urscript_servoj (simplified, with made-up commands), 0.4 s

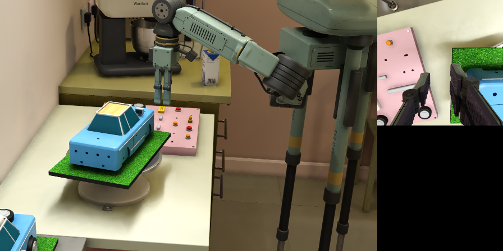R joints -67 111 63 103 -118 -109 -13, 642 69 1062, 1 0 -100, 55 84 1, 28. Torso joints 612. Base. Camera 1088 1668 1662, -29 -88 -38, -96 29 5
servoj([-1.1618, 1.9434, 1.1076, 1.8006, -2.0538, -1.8941, -0.2255])
rq_move(195)
set_torso([0.612])
set_base([0.000, 0.000, 0.0000])

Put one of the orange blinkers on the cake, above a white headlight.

servoj([-1.1935, 1.8930, 1.1160, 2.1114, -2.0883, -1.7608, -0.4494])
set_base([0.000, 0.000, 0.0002])
